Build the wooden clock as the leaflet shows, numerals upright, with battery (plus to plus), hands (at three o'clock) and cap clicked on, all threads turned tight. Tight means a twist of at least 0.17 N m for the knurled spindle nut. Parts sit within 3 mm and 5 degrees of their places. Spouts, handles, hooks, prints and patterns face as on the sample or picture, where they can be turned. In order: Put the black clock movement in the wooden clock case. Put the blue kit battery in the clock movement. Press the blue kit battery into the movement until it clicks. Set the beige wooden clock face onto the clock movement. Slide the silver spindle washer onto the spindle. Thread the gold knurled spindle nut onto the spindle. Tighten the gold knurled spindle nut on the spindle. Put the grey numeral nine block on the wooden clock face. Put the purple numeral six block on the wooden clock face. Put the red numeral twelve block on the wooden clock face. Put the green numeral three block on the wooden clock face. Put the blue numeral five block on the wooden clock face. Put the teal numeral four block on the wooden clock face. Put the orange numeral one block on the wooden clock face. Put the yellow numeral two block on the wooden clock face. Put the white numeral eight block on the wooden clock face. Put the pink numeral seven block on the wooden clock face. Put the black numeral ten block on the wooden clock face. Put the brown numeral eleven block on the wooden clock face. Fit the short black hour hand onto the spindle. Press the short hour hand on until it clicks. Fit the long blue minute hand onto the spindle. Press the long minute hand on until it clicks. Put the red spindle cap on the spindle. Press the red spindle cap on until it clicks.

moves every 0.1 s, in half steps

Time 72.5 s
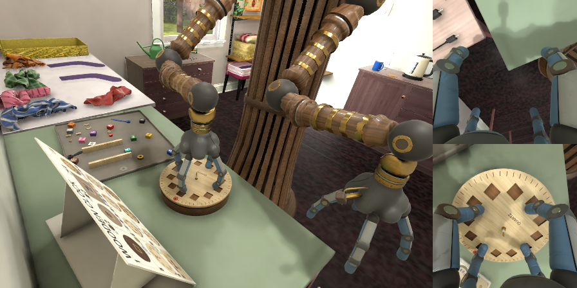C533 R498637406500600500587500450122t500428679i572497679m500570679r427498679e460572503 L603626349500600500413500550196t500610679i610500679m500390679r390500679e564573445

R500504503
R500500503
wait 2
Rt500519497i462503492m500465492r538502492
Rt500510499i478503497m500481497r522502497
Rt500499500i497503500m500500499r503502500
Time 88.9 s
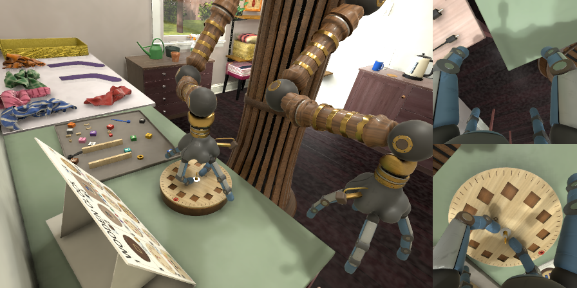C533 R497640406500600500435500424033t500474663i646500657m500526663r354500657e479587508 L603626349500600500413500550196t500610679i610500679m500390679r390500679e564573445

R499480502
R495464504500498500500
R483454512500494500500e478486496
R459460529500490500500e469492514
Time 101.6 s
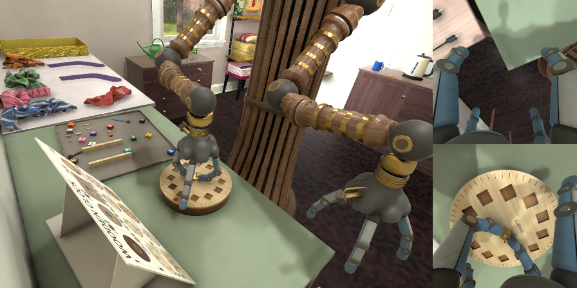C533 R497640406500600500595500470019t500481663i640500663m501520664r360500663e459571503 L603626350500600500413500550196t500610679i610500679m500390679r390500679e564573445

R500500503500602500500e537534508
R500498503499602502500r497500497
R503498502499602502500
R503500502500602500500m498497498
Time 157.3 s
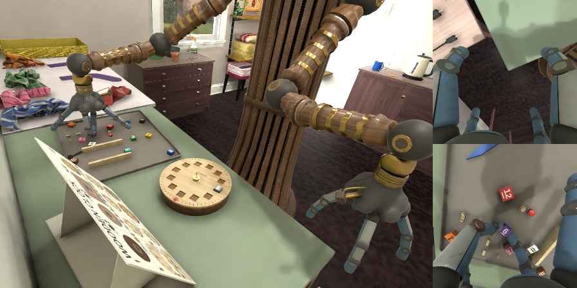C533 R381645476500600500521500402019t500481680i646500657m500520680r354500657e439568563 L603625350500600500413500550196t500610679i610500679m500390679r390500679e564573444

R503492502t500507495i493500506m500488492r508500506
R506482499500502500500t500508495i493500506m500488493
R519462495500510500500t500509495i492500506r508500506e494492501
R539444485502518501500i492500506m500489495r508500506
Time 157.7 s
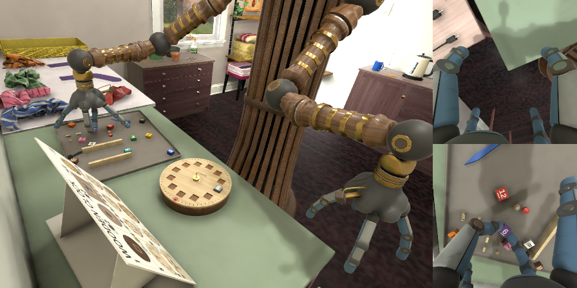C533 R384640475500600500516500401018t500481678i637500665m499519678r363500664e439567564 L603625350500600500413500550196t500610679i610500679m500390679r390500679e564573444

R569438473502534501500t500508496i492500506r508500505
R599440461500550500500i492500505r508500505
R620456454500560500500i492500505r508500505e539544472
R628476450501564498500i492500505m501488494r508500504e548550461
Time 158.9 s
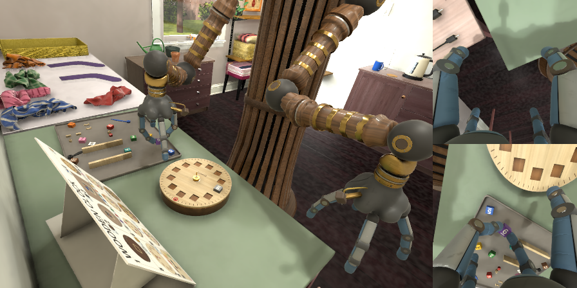C533 R461628444500600500405500468018t500481678i619500676m500519679r384500677e472594542 L603626350500600500413500550196t500610679i610500679m500390679r390500679e564573445

R617500457500560500500i496500502e510498457
R620502454500562500500e515500451
R621504452498562499500e525504446
R620506454498562499500e537506445
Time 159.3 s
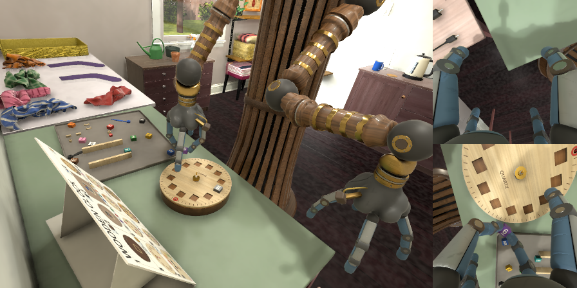C533 R487629433499600501401499515018t500481678i616500677m500519679r384500677e476594532 L603626350500600500413500550196t500610679i610500679m500390679r390500679e564573445

R613508456498558499500e546506447
R598508462498550499500e543506455
R574508474498538499500e533504467
R542504485498522499500e518502481
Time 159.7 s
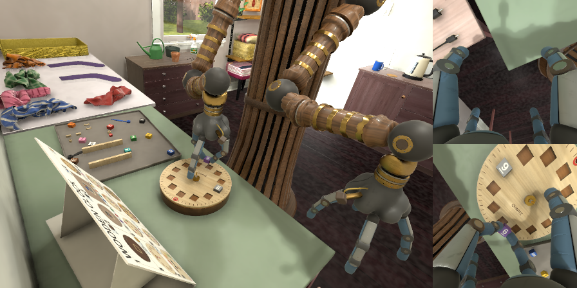C533 R507631425500600501412499548018t500481678i616500677m500519679r384500677e485595521 L603626349500600500413500550196t500610679i610500679m500390679r390500679e564573445

R516500495498510499500e506500492
R504500501
hold
R499498502497500500500
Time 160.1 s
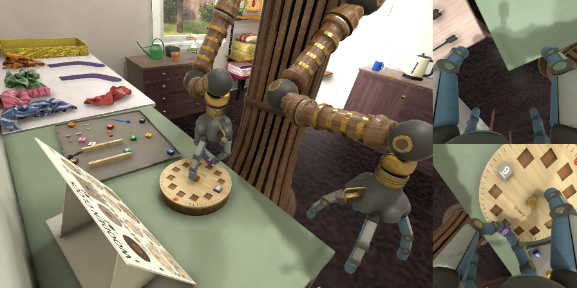C533 R508631425500600501414500550018t500481678i616500677m500519679r384500677e487596520 L603626349500600500413500550196t500610679i610500679m500390679r390500679e564573445

hold
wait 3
R500500503
R499500504
hold
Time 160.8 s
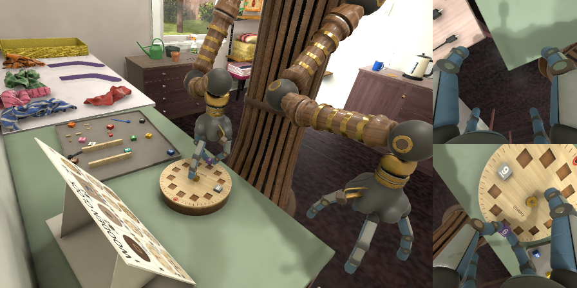C533 R508631425500600500414500550018t500481678i616500677m500519679r384500677e487596521 L603626349500600500413500550196t500610679i610500679m500390679r390500679e564573444

hold
R502500501
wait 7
R499502502
R499506502500498500500
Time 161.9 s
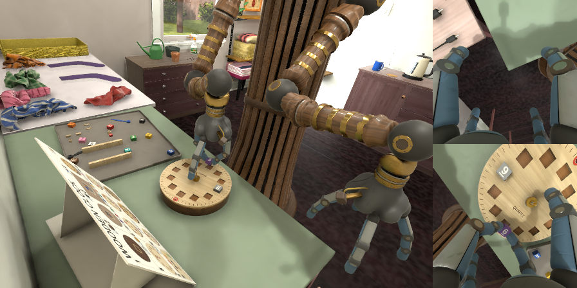C533 R507632425500600500414500550018t500481678i616500677m500519679r384500677e487596521 L603626349500600500413500550196t500610679i610500679m500390679r390500679e564573444

R502510501
R502514501500498500500
R502516501
R499514502
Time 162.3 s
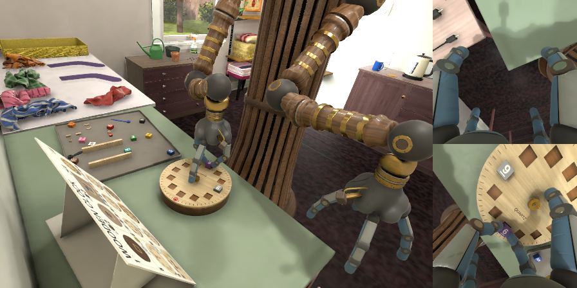C533 R508636425500600500413500549018t500481678i616500677m500519679r384500677e488596522 L603626349500600500413500550196t500610679i610500679m500390679r390500679e564573444

R499510502i499500500m499489494
R500506503
hold
hold
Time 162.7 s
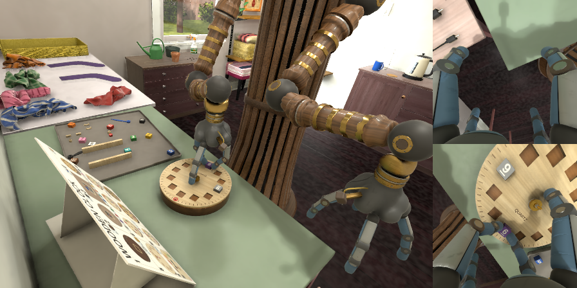C533 R508637425500600500413500549018t500481678i615500677m499519679r384500677e488597523 L603626349500600500413500550196t500610679i610500679m500390679r390500679e564573444

hold
R499500502t500504498m500494497
Rt500501500m500499500
Rt500499500m500501500
Rt500498500m500502500
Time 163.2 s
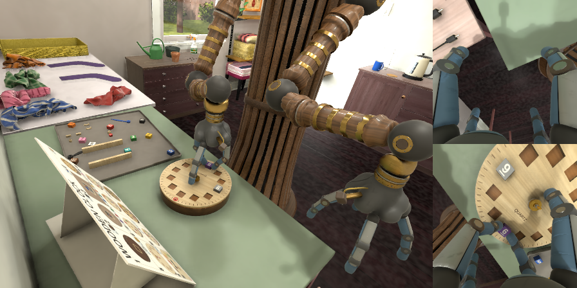C533 R508637425500600500413500549020t500480679i615500677m499520679r384500677e488597523 L603626349500600500413500550196t500610679i610500679m500390679r390500679e564573444

R500498503t500498499m500502499
R500494503t500497500m500503500
Rm500503500
Ri513500494r487500494
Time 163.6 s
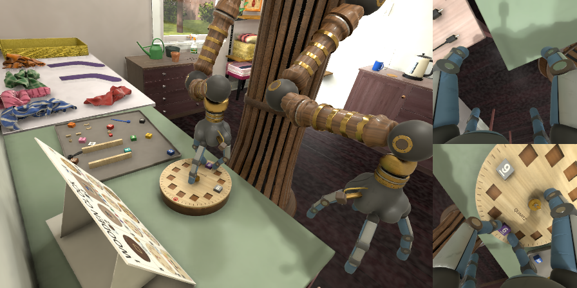C533 R508636425500600500413500549026t500477679i615500677m499523679r384500677e488597523 L603626349500600500413500550196t500610679i610500679m500390679r390500679e564573444

Ri517500491m501502500r480500489
Ri517500490r480500488
Rt500497500i515500490m501503500r485500490
R499492502t500492500i515500489m500508500r488500491
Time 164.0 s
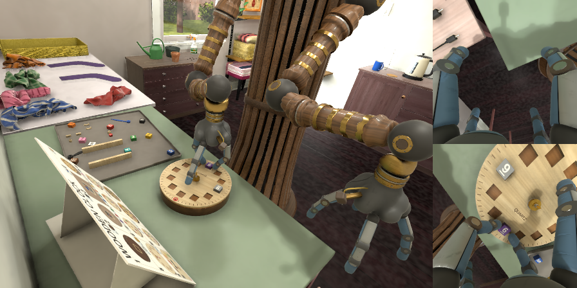C533 R508636425500600500413500549030t500475679i637500665m500525679r361500663e488597523 L603626349500600500413500550196t500610679i610500679m500390679r390500679e564573444

R496484505500498500500t500487500i511500491m500513500r492500493
R482470514500490500500t500488500m500512500e477492500
R460462525500482500500i503500497r497500497e453484509
R436472539501472498500i504500496e442484529
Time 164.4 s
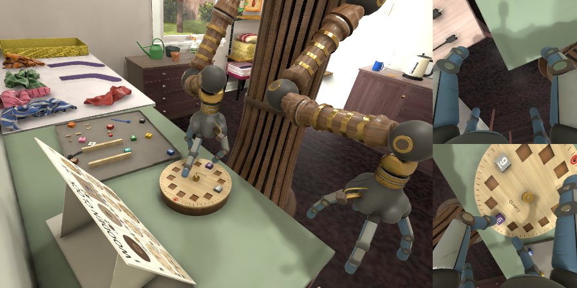C533 R501630428500600500408500540056t500462679i642500661m500537678r358500661e483595524 L603626349500600500413500550196t500610679i610500679m500390679r390500679e564573444

R419486551501464498500e446488547
R410494557500460500500e453492557
R403498559500456500500i503500497r495500496
R398498563503454500500
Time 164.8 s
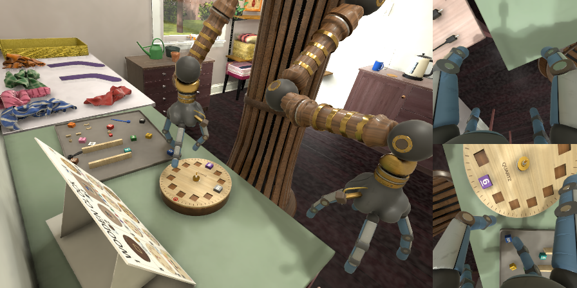C533 R481629441500600499400500508057t500461679i642500661m500538679r355500659e473594537 L603626350500600500413500550196t500610679i610500679m500390679r390500679e564573444

R393498566503452500500r498500498e441474566
R389500568503450500500i503500497e432464571
R386500571502448501500e433460572
R387498569502448501500i503500497e436456572
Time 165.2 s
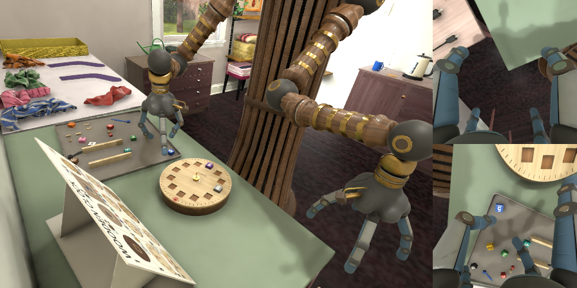C533 R456629456500600500405499469057t500461679i641500662m500538679r354500658e461587554 L603626350500600500413500550196t500610679i610500679m500390679r390500679e564573444

R387498569501450498500i503500497e440450570
R389498568501450498500i503500497e444446568
R389498568500450500500i503500497e447444565
R389500568502450501500i503500497e452442562
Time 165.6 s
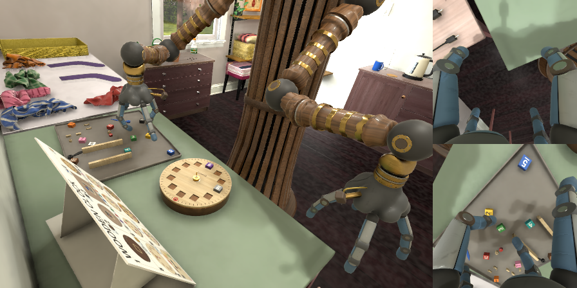C533 R430629471500600500425500434057t500461679i638500664m500538679r354500658e448576571 L603626350500600500413500550196t500610679i610500679m500390679r390500679e564573444

R390506569502450501500e460442555
R392514568500450500500e466444550
R392520568500450500500e470450542
R399522561499452502500i506500495e474456533
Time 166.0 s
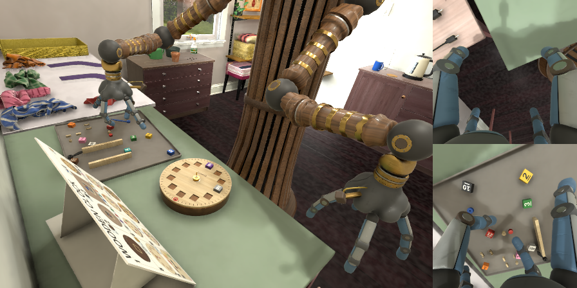C533 R405633486501600500456501410057t500461679i637500665m500538679r354500658e441563583 L603626350500600500413500550196t500610679i610500679m500390679r390500679e564573444

R417522552499460502500e480466522
R440516537500472503500e487476510
R467506523500484503500i505500496
R490500510i505500496
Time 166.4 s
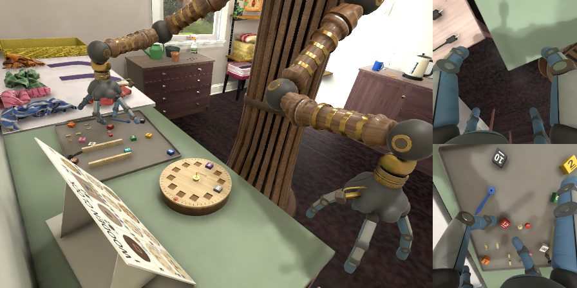C533 R393637493500600500473500404057t500461679i641500662m500538679r354500658e438558587 L603625350500600500413500550196t500610679i610500679m500390679r390500679e564573444

Ri505500496
R502498501i504500496
Ri503500497
R503498500
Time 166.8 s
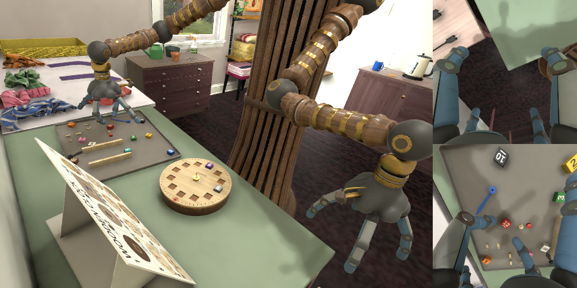C533 R393637494500600500473500404057t500461679i645500658m500538679r354500658e438558588 L603625350500600500413500550196t500610679i610500679m500390679r390500679e564573444

hold
R503498500500498500500
R504496498
R507496498
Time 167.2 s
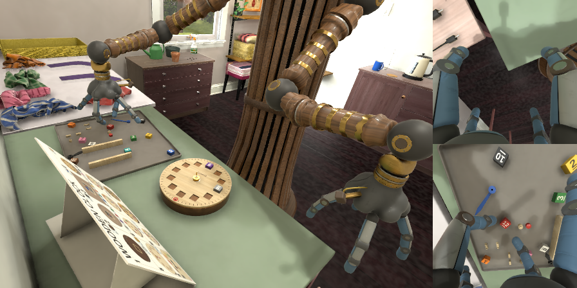C533 R393637493500600500474500403057t500461679i646500658m500538679r354500658e438558587 L603625350500600500413500550196t500610679i610500679m500390679r390500679e564573444

R506496499
hold
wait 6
R502498501
R500498503
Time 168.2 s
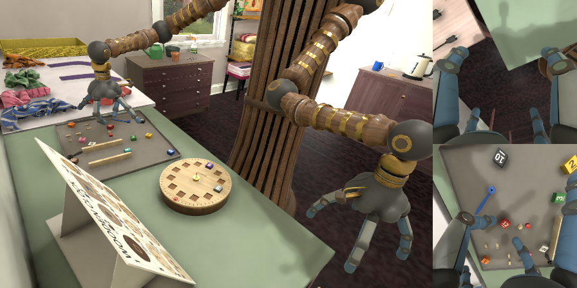C533 R393637493500600500474500403057t500461679i646500658m500538679r354500658e438558587 L603625350500600500413500550196t500610679i610500679m500390679r390500679e564573444

hold
hold
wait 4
R503502500t500505500m500496500
R503508500500502500500
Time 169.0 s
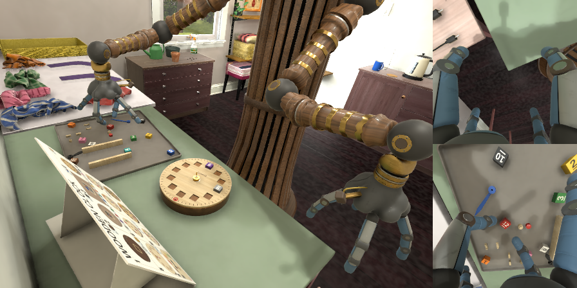C533 R393637493500600500474500403053t500464679i646500658m500537679r354500658e438558587 L603625350500600500413500550196t500610679i610500679m500390679r390500679e564573444

R503518500t500505500m500496500
R503524500t500505500m500496500
R503526500t500505500m500496500
R502522501t500505500m500496500
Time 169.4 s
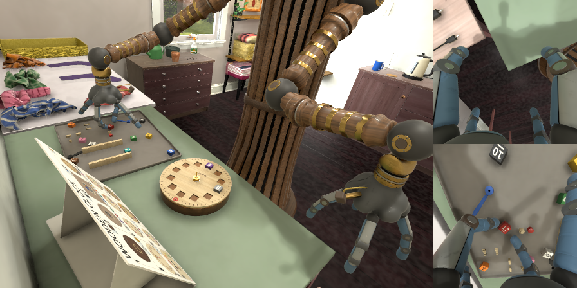C533 R393643493500600500473500404042t500470679i646500658m500532679r354500658e439560586 L603625350500600500413500550196t500610679i610500679m500390679r390500679e564573444

R502516501t500505500m500495500
R502510501t500505500m500495500
Rt500505500m500495500
Rt500505500m500495500
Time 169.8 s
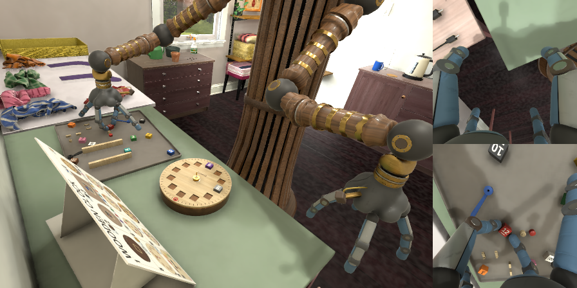C533 R393645493500600500473500404030t500476679i646500658m500526679r354500658e440561586 L603625350500600500413500550196t500610679i610500679m500390679r390500679e564573444

Rt500505500m500495500
Rt500505500m500495500
Rt500505500m500495500
Rt500505500m500495500
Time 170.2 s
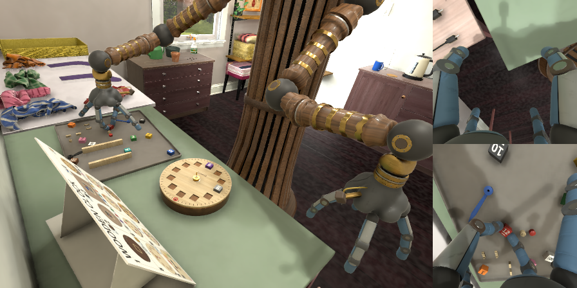C533 R393645493500600500473500404020t500482679i646500658m500522679r354500658e440561586 L603625350500600500413500550196t500610679i610500679m500390679r390500679e564573444

Rt500501499m500498499
Rt500504497i497500502m500493496r503500502
Rt500507495i492500506m500489493r507500506
Rt500508495i492500506m500488493r508500506
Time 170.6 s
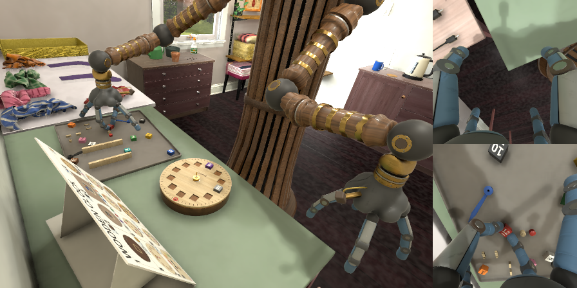C533 R393645493500600500473500404018t500483678i641500661m500520678r358500661e440561586 L603625350500600500413500550196t500610679i610500679m500390679r390500679e564573444

Rt500508496i492500506m500489494r508500506
Ri492500506r508500506
Ri492500505r508500505
Ri492500505r508500505
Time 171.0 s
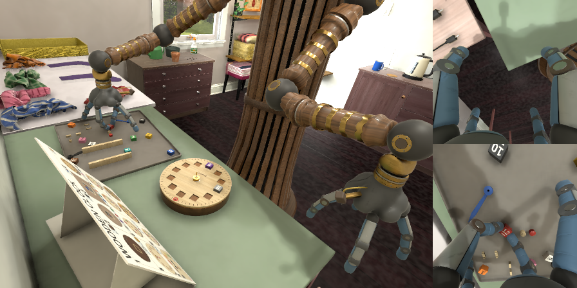C533 R393645493500600500473500404018t500483679i631500668m500520678r369500668e440561586 L603625350500600500413500550196t500610679i610500679m500390679r390500679e564573444

R503494500i492500505r508500505
R506486499i493500504r508500505
R512466491500506500500i493500504r508500505e490490497
R523450477500512500500i493500504r509500504e487490490
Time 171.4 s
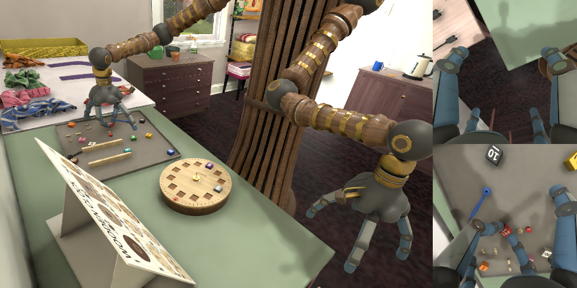C533 R395640491500600500470500405018t500483679i623500673m500520678r378500674e439560586 L603625350500600500413500550196t500610679i610500679m500390679r390500679e564573444

R544440453500522500500i494500503r507500504e491500473
R563440432500534500500i494500503r505500502e493510454
R576452415500542500500e496522436
R585470407500546500500e503532421
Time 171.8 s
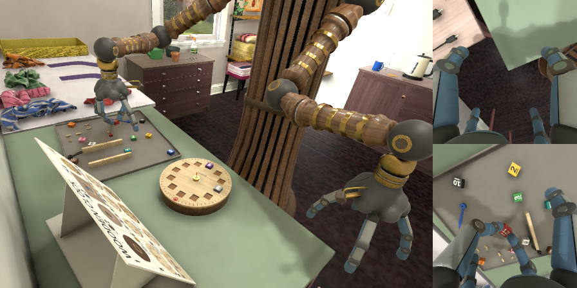C533 R409629475500600500445500417018t500483679i617500676m500520678r384500677e438562578 L603626350500600500413500550196t500610679i610500679m500390679r390500679e564573444

R588488404500548500500e510536412
R588496404500548500500e516536408
R589498405500546500500e520536406
R589498405500546500500e524532404
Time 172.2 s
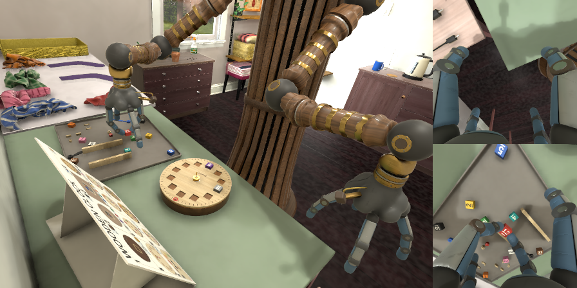C533 R428628454500600501418500442018t500483679i616500676m500520678r384500677e441570558 L603626350500600500413500550196t500610679i610500679m500390679r390500679e564573444

R589498405500548500500e527526404
R588500406499548502500e529522404
R587500405499548502500e532518403
R587498405497548500500e533512402
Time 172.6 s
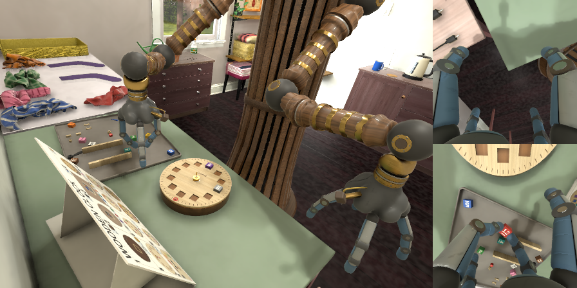C533 R447628432500600501403500477018t500483679i616500676m500520678r384500677e448575537 L603625350500600500413500550196t500610679i610500679m500390679r390500679e564573445

R587498405497548500500e536506401
R588498406499546502500e539500401
R587500405499546502500e541494402
R587504405497548500500e544492405
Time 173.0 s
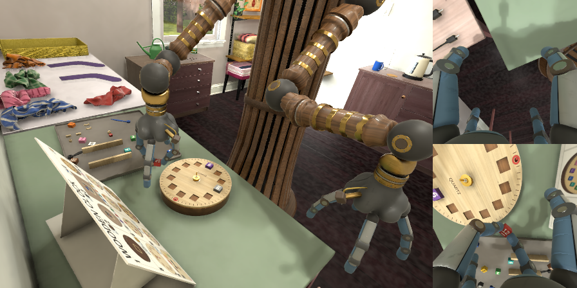C533 R466629410500600502401500514018t500483679i616500676m500520678r384500677e456576515 L603626350500600500413500550196t500610679i610500679m500390679r390500679e564573445

R585506407497548500500e547488407
R580506410496546502500e550482410
R567506423496538502500e545480423
R555506439497530500500
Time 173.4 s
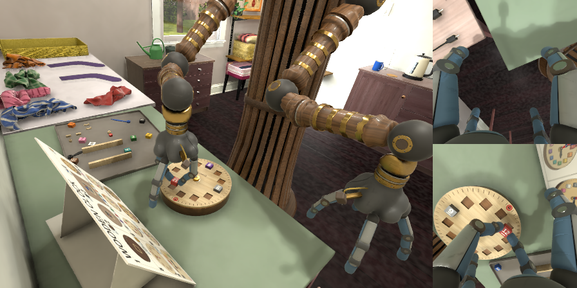C533 R483631392500600502411499545018t500483679i616500676m500520678r384500677e467572495 L603626349500600500413500550196t500610679i610500679m500390679r390500679e564573445

R534502463497518500500
R514498483497508500500
R501498496
hold
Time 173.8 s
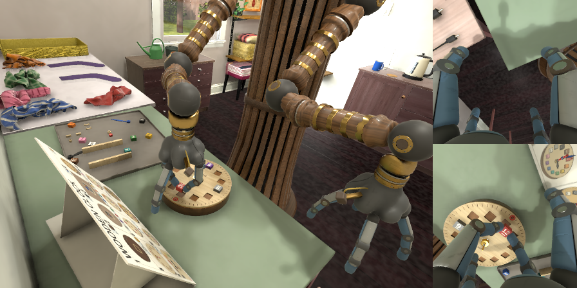C533 R486631388500600501414499551018t500483679i616500676m500520678r384500677e471571490 L603626349500600500413500550196t500610679i610500679m500390679r390500679e564573445

R500500503497500500500
R500498503
Rm501490495
hold
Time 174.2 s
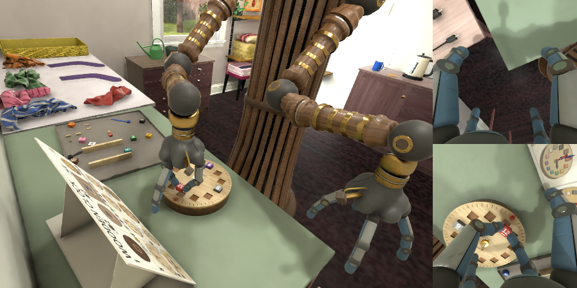C533 R486631388500600500414500551018t500483679i616500676m500520678r384500677e471571490 L603626349500600500413500550196t500610679i610500679m500390679r390500679e564573445

hold
R499498502
R498498503
hold
